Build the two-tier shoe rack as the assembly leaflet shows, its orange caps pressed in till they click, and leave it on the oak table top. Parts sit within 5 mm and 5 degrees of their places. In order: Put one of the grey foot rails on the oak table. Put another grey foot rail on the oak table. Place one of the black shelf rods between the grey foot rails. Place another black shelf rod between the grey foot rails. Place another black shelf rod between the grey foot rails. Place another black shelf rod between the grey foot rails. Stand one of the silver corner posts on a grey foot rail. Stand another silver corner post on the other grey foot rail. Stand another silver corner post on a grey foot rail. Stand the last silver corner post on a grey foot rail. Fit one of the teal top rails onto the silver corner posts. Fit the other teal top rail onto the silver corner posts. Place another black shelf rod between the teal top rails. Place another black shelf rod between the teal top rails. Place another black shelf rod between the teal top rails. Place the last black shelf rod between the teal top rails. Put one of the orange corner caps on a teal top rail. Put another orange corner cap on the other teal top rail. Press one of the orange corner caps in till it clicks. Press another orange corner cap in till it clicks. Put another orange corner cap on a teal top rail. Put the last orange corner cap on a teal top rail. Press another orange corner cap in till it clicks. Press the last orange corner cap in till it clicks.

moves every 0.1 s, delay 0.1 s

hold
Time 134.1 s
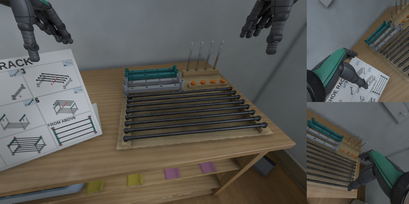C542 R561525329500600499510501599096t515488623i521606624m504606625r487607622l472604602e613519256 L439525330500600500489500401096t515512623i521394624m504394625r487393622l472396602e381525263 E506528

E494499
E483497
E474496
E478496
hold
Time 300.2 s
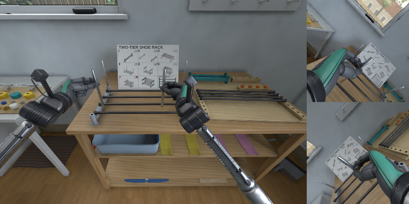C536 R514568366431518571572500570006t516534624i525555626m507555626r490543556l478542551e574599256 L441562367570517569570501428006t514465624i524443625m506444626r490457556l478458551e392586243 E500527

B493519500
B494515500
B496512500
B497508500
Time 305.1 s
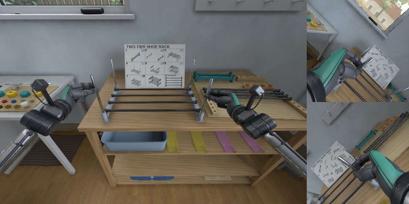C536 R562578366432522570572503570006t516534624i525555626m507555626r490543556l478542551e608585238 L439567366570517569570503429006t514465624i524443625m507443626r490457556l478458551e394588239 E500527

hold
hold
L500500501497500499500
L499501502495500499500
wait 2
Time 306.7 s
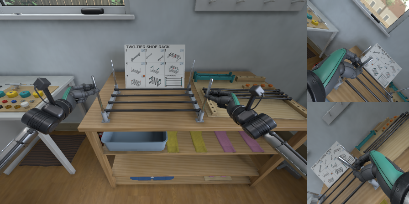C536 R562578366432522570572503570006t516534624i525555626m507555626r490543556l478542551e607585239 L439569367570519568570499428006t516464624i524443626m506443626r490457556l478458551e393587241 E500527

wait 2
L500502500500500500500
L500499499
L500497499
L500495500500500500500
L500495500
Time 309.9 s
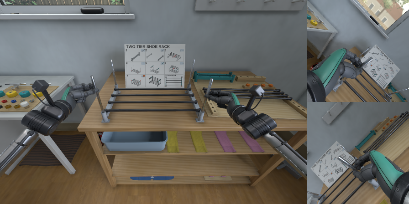C536 R562578366432522570572503570006t516534624i525555626m507555626r490543556l478542551e608585238 L438569366571516569570501428006t514465625i524443625m506443626r490457556l478458551e394588240 E500527

hold
hold
L500499499
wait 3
L501502500499500500500
L502504500
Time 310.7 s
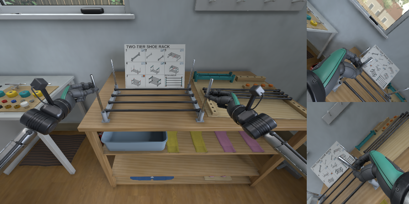C536 R562578366432522570572503570006t516534624i525555626m507555626r490543556l478542551e608585238 L438568366571516569570501428006t514465625i524443625m506443626r490457556l478458551e393588240 E500527

L501504500
L500504499
L500504499
L500504500
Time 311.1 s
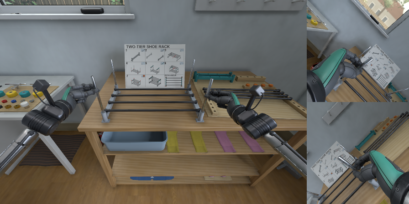C536 R562578366432522570572503570006t516534624i525555626m507555626r490543556l478542551e608585238 L439569366571517569570500428006t514465625i524443625m506443626r490457556l478458551e394588240 E500527

L500502500
hold
hold
hold
hold
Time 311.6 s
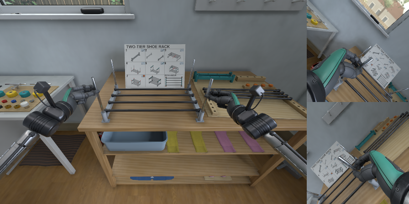C536 R562578366432522570572503570006t516534624i525555626m507555626r490543556l478542551e608585238 L439570366571517569570500428006t514465625i524443625m506443626r490457556l478458551e394589239 E500527

R500502500t501509498i499496499m499496498 L500505500t500491497i499504498m500505498
R500505500t501500500i500499500m500499500 L500509500t501500500i500501500m500501500
R500506499t500499500i500501500m500501500 L500511500t500501500i500499500m500499500
R500505499t500499500i500502500m500502500 L500509500t500501500i500498500m500498500
R500503500t500499500i500503500m500503500 L500506499t500501500i500497500m500498500
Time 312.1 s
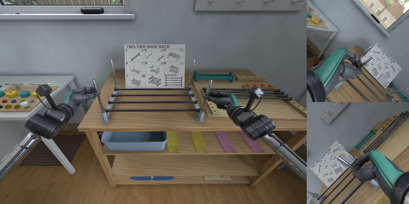C536 R562580366432522570572503570010t516531625i525556626m507556626r490543556l478542551e607586238 L439574366571517569570501428010t515467625i524442626m506442627r490457556l478458551e396590238 E500527

R500502500t500498500i500503500m500503500 Lt500502500i500497500m500497500
Rt500493499i499511499m500510499r500499504l500499503 Lt500507499i500492500m500492499r500501502l500501503
Rt499493499i499511499m500510499 Lt500507500i500492500m500491499r500502506
Rt499496500r500497504l501498506 Lr500501505l501502506
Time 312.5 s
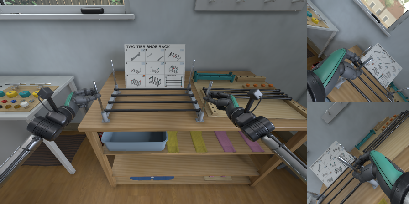C536 R562581366432522570572503570017t516529624i525561626m507561625r490542557l478542551e607587238 L439575366571517569570500428017t515470625i524438625m506438626r490457557l478459551e396590238 E500527

R504499495i499503500r500499505l501499503 L496500496l500501504
R513499487l500500503 L487500488r500500502l500500502
R518492483499498497500t500501500r500500504l500500502 L483494485499501502500r500500502l500500502e479482484
R514478488498495492500 L487484488498503506500e469467493
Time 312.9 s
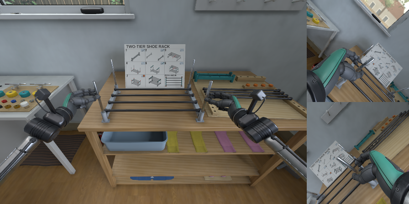C536 R565581362432522569572503570029t515524624i524569625m507568625r490541563l478540557e611583233 L435575363571517569570500428028t514475625i524432626m506431626r490459562l478460557e391587234 E500527

R507465496497492487500t500499500i500501500m499501500r500500502l500500501 L493476495496506510500t501501500i500499500r500500502e465454504
R503460502496491484500t500499500l500500501 L498471502495508514500l500500501e467446513
R502457504496491483500 L499468506494508515500e473443517
R503458503496491483500l501499501 L499467505494508516500r500501501l501500501
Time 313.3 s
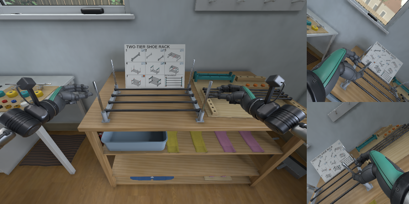C536 R568567361430538560563494577030t515524624i524569625m506569625r490540566l478540559e623560237 L433565362572532561563507422030t515476625i524431626m506431626r490459565l478461559e379567238 E500527

R502461501496491483500 L499468504495507516500
R500466500496492482500 L500470503495507516500r500501501
R497471500496492482500 L502474502495507516500
R496476499496493481500 L503477501496507517500
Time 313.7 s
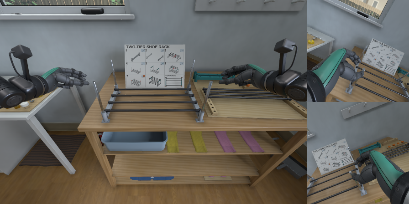C536 R569553361436559550551484585030t515524624i524570625m506569625r490540566l479539559e623553244 L433554363568552551552514416030t515476625i524431626m506431626r490460566l479461559e376555245 E500527

R496481498497494481500 L503481499496506517500
R496485496497494481500 L504483498497506517500
R496488496497495481500 L504486497498505518500
R496488496498495481500 L504488496498505518500
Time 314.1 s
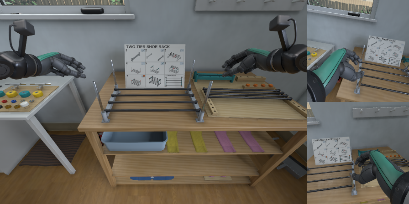C536 R568546360450577540537477590030t515524624i524570625m506569625r490540566l479539559e621551251 L434547362557570542540522411030t515476625i524431626m506431626r490460566l479461559e379554252 E500527

R495489496498495481500 L504489496497504518500
R495489496498495481500 L504489496497505517500
R495490496498495483500 L504490496498505517500
R496491497498496486500 L504490496498505517500
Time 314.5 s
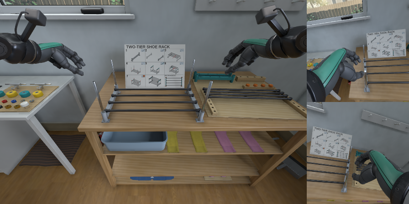C536 R567543358468588536525472593030t515524624i524570625m506569625r490540566l479539559e618550257 L435543361542583537529527408030t515476625i524431626m506431626r490460566l479461559e381552257 E500527

R497495497498498490500 L504491497498504516500
R499497499 L503492498498503513500
L503495498499502509500
hold
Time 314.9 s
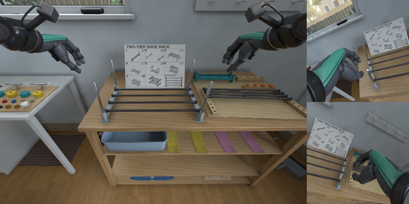C536 R566540357480593532518471594030t515524624i524570625m506569625r490540566l479539559e616548261 L436540359523592533516529406030t515476625i524431626m506431626r490460566l479461559e384549264 E500527

hold
hold
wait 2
B501499500
B504496500
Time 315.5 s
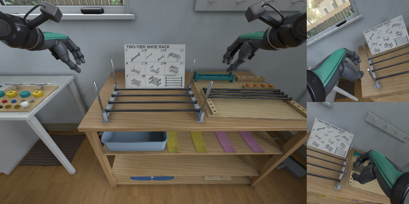C536 R566540357480593532518471594030t515524624i524570625m506569625r490540566l479539559e616548261 L436540359521592533515530406030t515476625i524431626m506431626r490460566l479461559e384549264 E500527

B508491500
L501500501 B513486500
B517481500
B521477500
